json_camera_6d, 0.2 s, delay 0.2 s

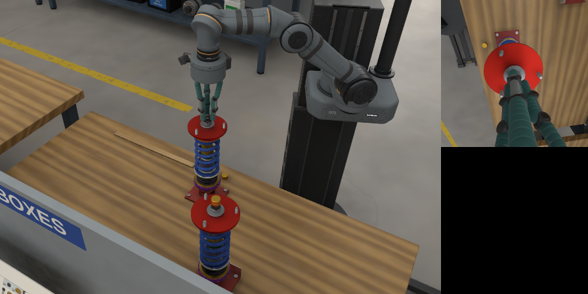R -39 -98 1353, -3 76 64, 12 64 -76, 18. Base. Camera 1159, 2 -76 -65
{"arm": {"position": [-0.039, -0.098, 1.353], "rotation": [0.992, -0.058, 0.113, 0.124, 0.642, -0.756], "gripper": 0.018}, "base": [0.000, 0.000, 0.000]}

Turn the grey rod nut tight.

{"arm": {"position": [-0.039, -0.098, 1.353], "rotation": [0.992, -0.058, 0.113, 0.124, 0.642, -0.756], "gripper": 0.028}, "base": [0.000, 0.000, 0.000]}
